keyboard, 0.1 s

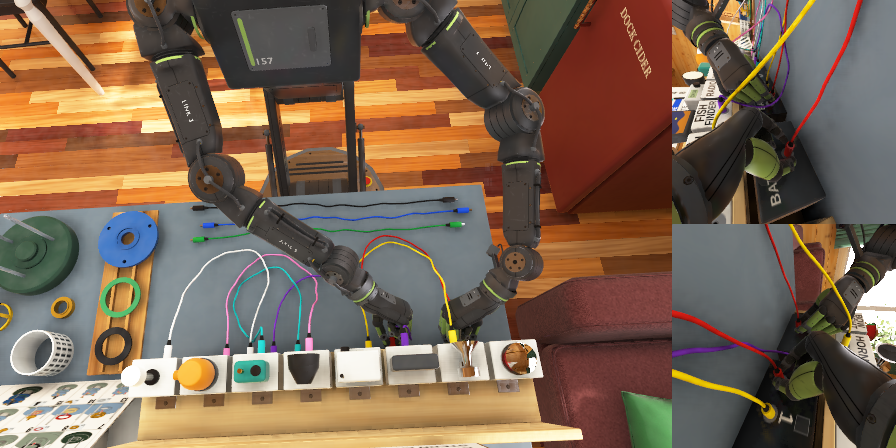R 82 948 102, 3 68 -73, 100 1 5, 1, tips 15 34 125, 16 57 126, 6 44 69, -10 40 61, -21 40 55. L 221 945 100, 3 72 -69, 100 -1 3, 12, tips 15 -28 124, 15 -66 125, 6 -43 74, -10 -40 66, -21 -39 60. Base. Camera 988, -4 93 37, 100 4 0

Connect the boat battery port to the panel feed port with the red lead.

R> x1 thumb 1 6 -3 index 2 -6 -4 middle 0 0 -1
